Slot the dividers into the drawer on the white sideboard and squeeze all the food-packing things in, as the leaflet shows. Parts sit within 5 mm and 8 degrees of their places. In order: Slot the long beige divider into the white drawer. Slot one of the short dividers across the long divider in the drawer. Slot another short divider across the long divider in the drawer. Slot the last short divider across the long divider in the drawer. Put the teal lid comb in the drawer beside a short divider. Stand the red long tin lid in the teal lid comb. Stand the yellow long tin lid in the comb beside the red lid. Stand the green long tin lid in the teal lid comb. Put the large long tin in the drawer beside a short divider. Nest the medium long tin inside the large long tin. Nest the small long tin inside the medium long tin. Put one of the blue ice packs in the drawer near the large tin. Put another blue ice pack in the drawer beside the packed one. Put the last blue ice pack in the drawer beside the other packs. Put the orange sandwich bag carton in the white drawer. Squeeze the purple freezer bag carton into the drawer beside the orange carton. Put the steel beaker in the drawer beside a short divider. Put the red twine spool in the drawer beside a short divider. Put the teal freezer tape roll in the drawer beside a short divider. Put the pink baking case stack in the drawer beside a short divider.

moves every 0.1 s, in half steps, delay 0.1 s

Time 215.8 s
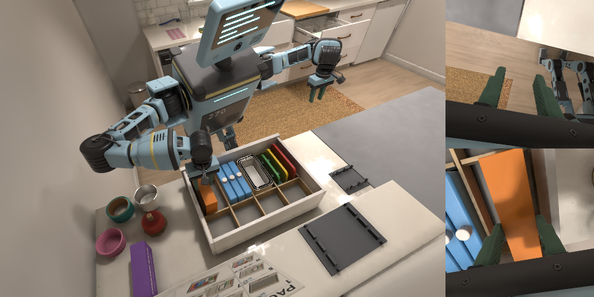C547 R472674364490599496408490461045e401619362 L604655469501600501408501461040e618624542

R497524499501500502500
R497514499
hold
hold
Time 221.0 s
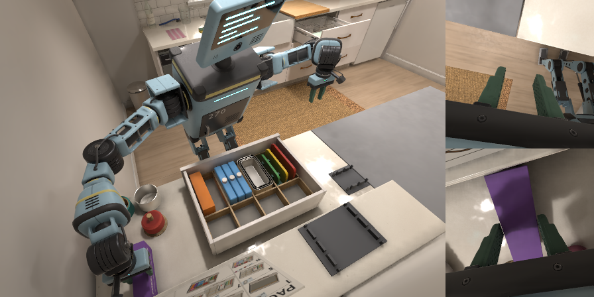C547 R428681291500600500406500465050e399625362 L604655469501600501408501461040e618624542

R500500500500500500497
hold
R500496500
R500472500
R500442500
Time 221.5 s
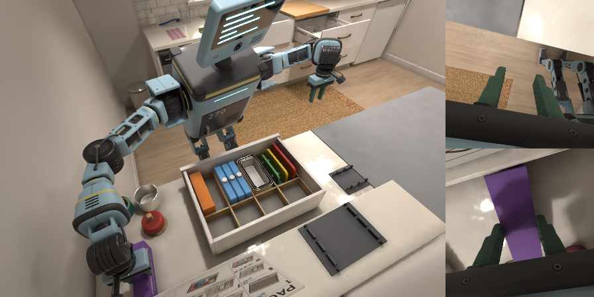C547 R428681291500600500406500465046e399625362 L604655469501600501408501461040e618624542

R502418499
R502406499
R503402501
R504406507
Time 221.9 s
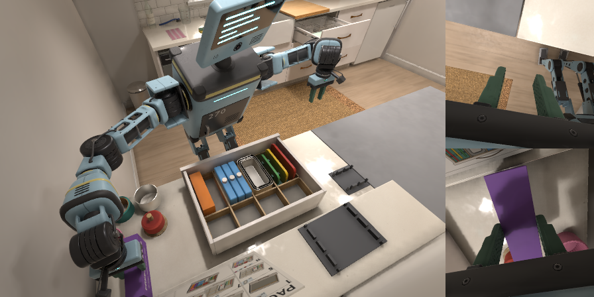C547 R428663291500600500406500465046e400620362 L604655469501600501408501461040e617624542

R519420528e496468505
R539438552e482474514
R553464569
R559486582
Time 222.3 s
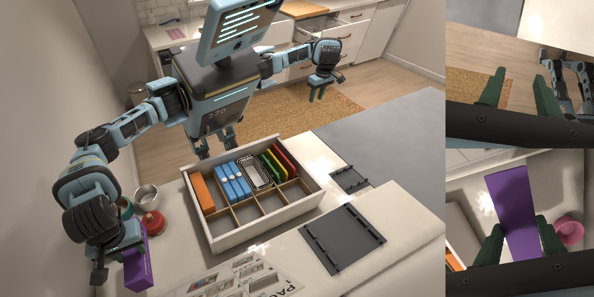C547 R434647299500600500407500464046e399613363 L604655469501600501408501461040e617624542

R563492584502498499500
R564494586
R566494587502498499500
R567494589
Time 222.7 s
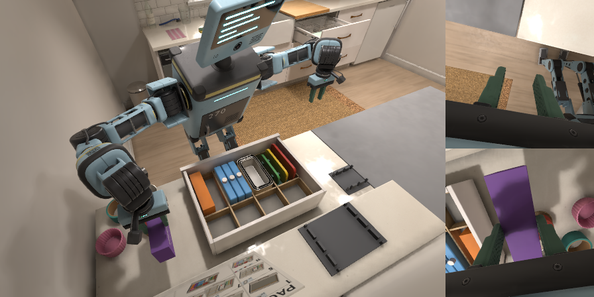C547 R447645316500600500407500464046e394614366 L604655469501600501408501461040e617624542

R566494587e503490501
R564494586e508486498
R565494588502498499500e515486494
R566494587
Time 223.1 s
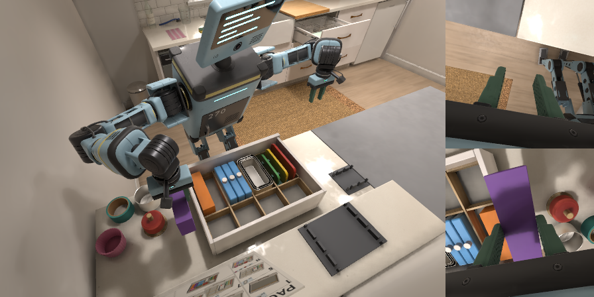C547 R461644335500600500407500463046e394612366 L604655469501600501408501461040e617624542

R566494585502498499500
R566496587
R564498586
R561506581502498499500e543478486
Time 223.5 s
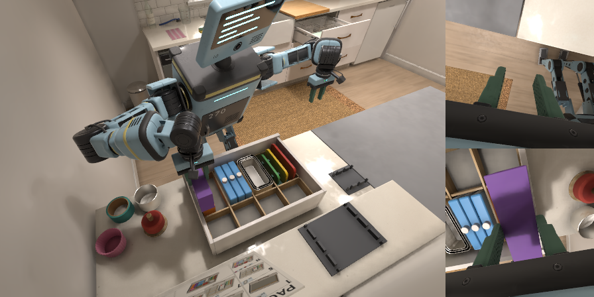C547 R474643353500600500408500462046e400609364 L604655469501600501408501461040e617624542

R546526562
R530546539
R514554518
R504550507
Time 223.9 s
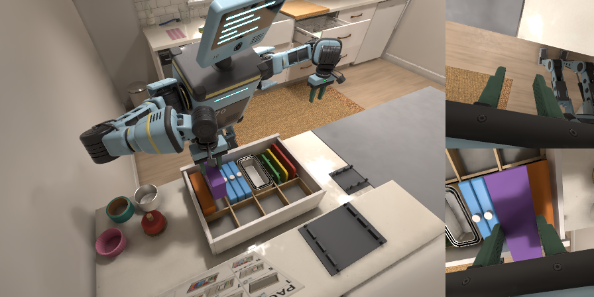C547 R483650364500600500408500461046e407607361 L604655469501600501408501461040e618624542

R501530502
R500510500
hold
hold
R500514500
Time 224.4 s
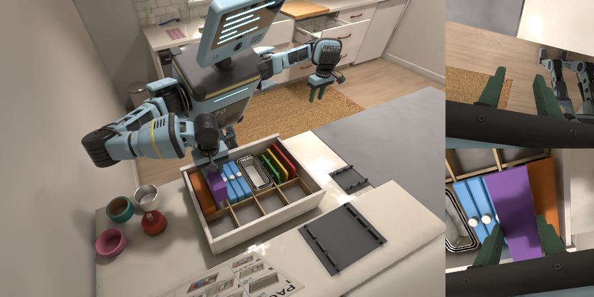C547 R483655365500600500408500461046e407610360 L604655469501600501408501461040e618624542

R500530500
R497538499
R497538499
R497536499
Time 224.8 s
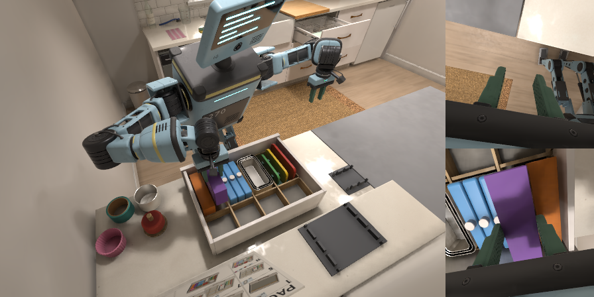C547 R483661365500600500408500461046e407613360 L604655469501600501408501461040e618624542

R500536500
R500534500499500503500
R501532502498500505500
R504532503497500506500e517504493
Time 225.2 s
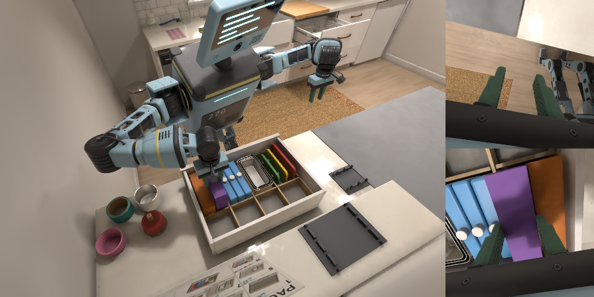C547 R483669364499600500408499461046e407616360 L604655469501600501408501461040e618624542

R505532502497500506500e521502493
R503528501498500505500e515506494
R500526500e507510496
R500516500e502502499
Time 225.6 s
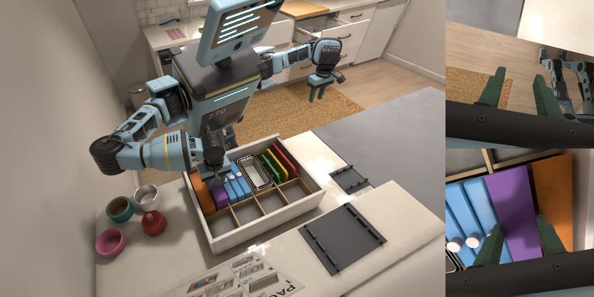C547 R484675365495600498408494461046e410617358 L604655469501600501408501461040e617624542

R500502500e500500500
hold
hold
R500500500500500500505
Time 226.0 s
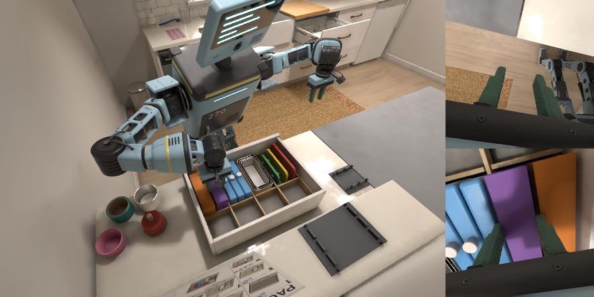C547 R484677365494600498408494461046e411618358 L604655469501600501408501461040e617624542

hold
hold
hold
R500496500
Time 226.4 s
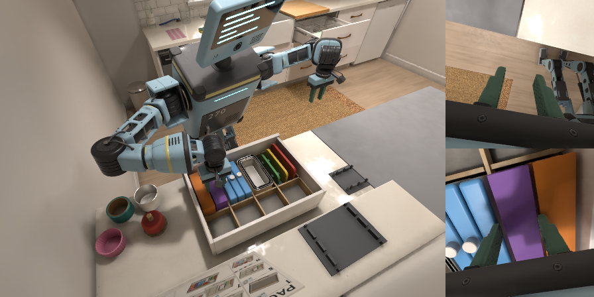C547 R484677365494600498408494461051e411618358 L604655469501600501408501461040e617624542

R500478500
R498456501
R480448501
R454454499
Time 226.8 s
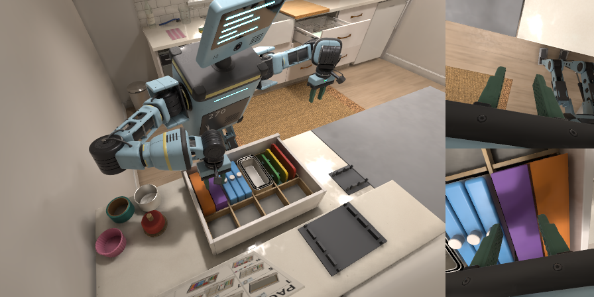C547 R483671365495600498408494461051e410616358 L604655469501600501408501461040e617624542

R425476499501500497500
R402494500
R395504499501500497500
R395506499
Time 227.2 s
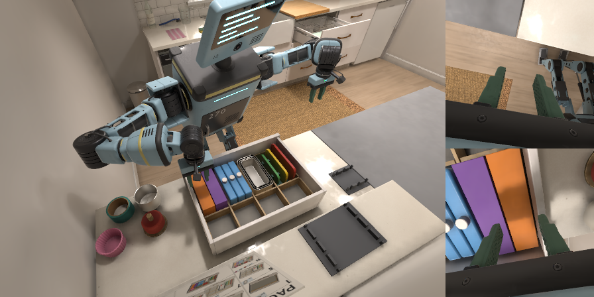C547 R466667365496600498408496461051e395617365 L604655469501600501408501461040e617624542

R396506501502500499500
R396506501502500499500
R394506500502500499500
R395506499502500499500
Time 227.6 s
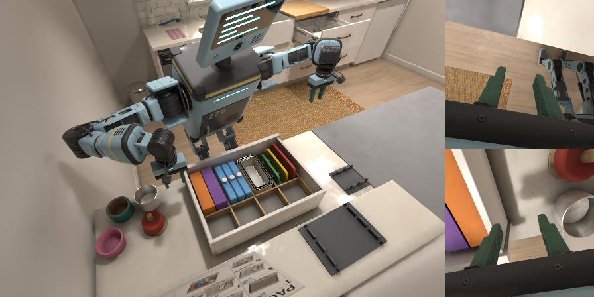C547 R443668365498600499408498461051e373624382 L604655469501600501408501461040e617624542

R396506501502500499500e440536600 Le500498500
R398508500501500497500
R407518499
R420532499
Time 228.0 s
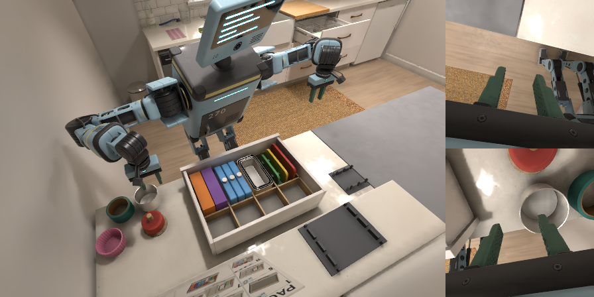C547 R421670365500600500408500461051e360632404 L604655469501600501408501461040e617624542

R450542499
R477546499e494512528
R493530499
hold
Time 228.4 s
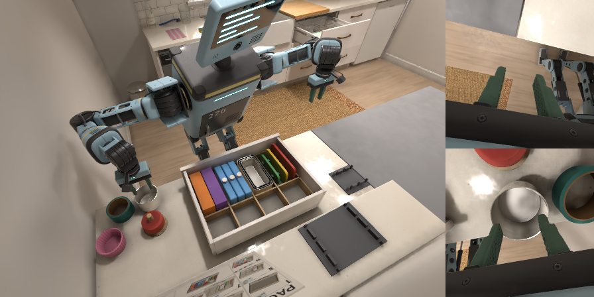C547 R412679365500600501408500461051e356635416 L604655469501600501408501461040e617624542

hold
hold
hold
R502522499
R503546501
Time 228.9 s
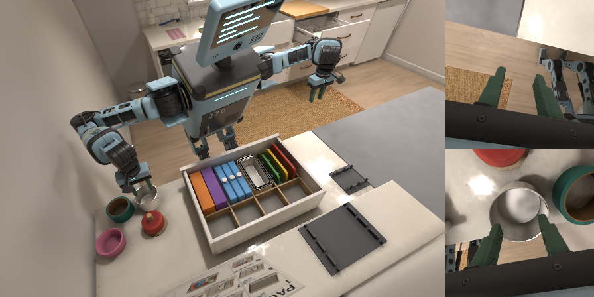C547 R412680365500600500408500461051e356635416 L604655469501600501408501461040e617624542

R503552501
R503542501500500500519
R500524500
R500508500
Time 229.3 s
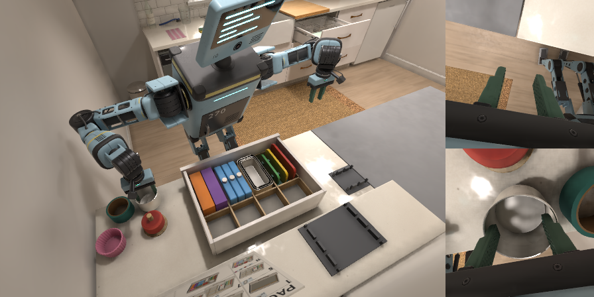C547 R412689365500600501408500461066e356634416 L604655469501600501408501461040e617624542

hold
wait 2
R500498500
R500472500e502508499
R499438498
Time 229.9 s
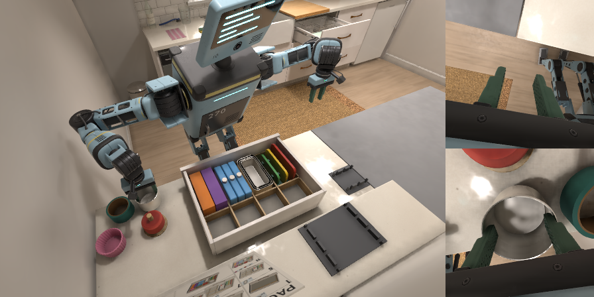C547 R412688365500600501408500461067e356635417 L604655469501600501408501461040e617624542

R500414500
R503404501
R511402499
R524410499
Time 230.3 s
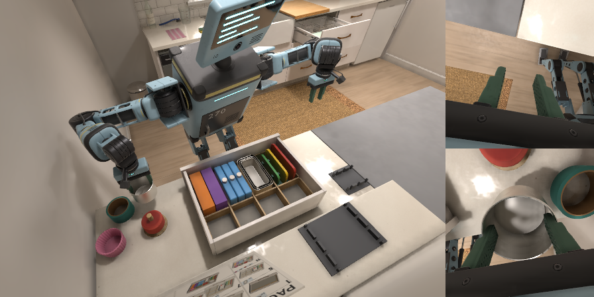C547 R413670365500600500408500461067e356634415 L604655469501600501408501461040e617624542

R558434499
R590462500
R608484499
R613492499502500499500
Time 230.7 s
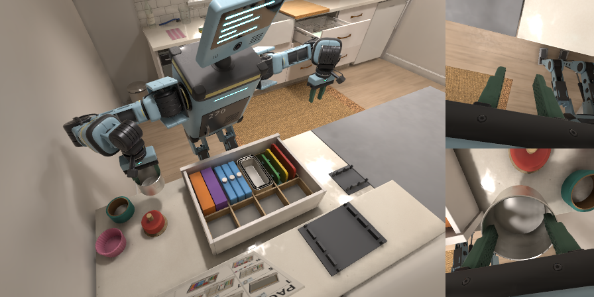C547 R427658365500600500408500461067e361629401 L604655469501600501408501461040e617624542

R613494499
R613494499
R613496499e585464417 Le500500500
R613496499
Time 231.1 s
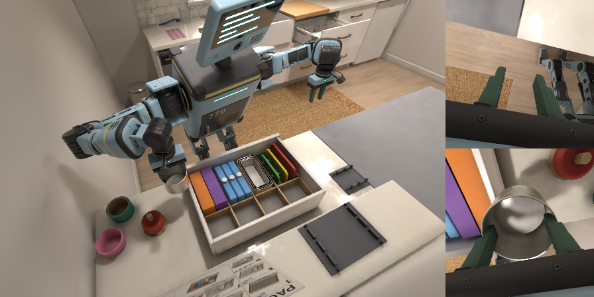C547 R451657364500600501408500461067e376622380 L604655469501600501408501461040e617624542

R610494498
R611494500
R613494499
R612494497e606476457
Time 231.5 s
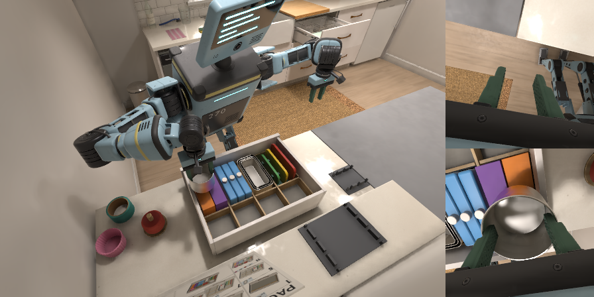C547 R475655364500600501408500461067e397615364 L604655469501600501408501461040e617624542

R612494497e607478466
R610494498e607480475
R610496498e609484483
R613494499e611486491
